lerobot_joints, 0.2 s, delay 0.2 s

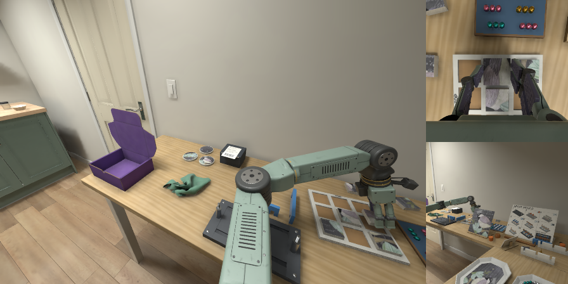R joints -20 92 77 79 82 80 23, 801 -297 61, 7 -41 -91, -99 -13 -1, 55. Torso joints 619. Base. Camera 237 42 526, 78 41 -47, 46 -89 0
{"j1.pos": -19.7, "j2.pos": 91.8, "j3.pos": 77.5, "j4.pos": 79.1, "j5.pos": 81.6, "j6.pos": 79.5, "j7.pos": 22.8, "grip.pos": 46, "t1.pos": 618.7, "forward.pos": 0.0, "left.pos": 0.0, "turn_left.pos": 0.0}

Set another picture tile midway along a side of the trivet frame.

{"j1.pos": -19.8, "j2.pos": 91.5, "j3.pos": 77.7, "j4.pos": 79.3, "j5.pos": 81.7, "j6.pos": 79.3, "j7.pos": 22.6, "grip.pos": 39, "t1.pos": 618.6, "forward.pos": 0.1, "left.pos": -0.2, "turn_left.pos": 0.0}
